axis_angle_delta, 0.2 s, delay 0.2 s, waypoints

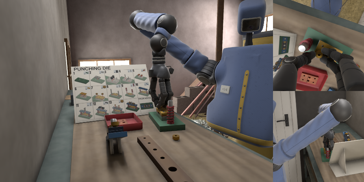R 562 -69 94, 0 1 -100, -7 100 1, 14, tips 0 -20 176, 15 18 178, -15 15 177. Camera 1019 637 281, -43 -89 -15, -90 44 -3

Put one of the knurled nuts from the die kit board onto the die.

position: 0.0 0.1 0.0; rotation: 0.00 0.00 1.00 38.4; gripper: 2.8; thumb: 0.0 -0.6 0.0; index: 0.0 0.7 0.0; middle: 0.0 1.0 0.0
